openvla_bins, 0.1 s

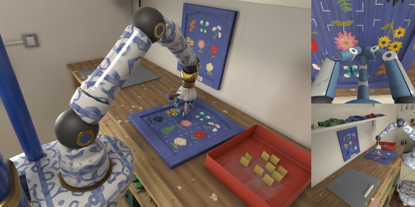R 136 46 966, -4 84 54, -4 -54 84, 7, tips 0 -12 147, 10 5 146, -10 6 147. Base. Camera 593, 3 -85 -53

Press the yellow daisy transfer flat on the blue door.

118 123 137 128 128 128 11 128 128 128 128 128 128 128 128 128 128 128 128
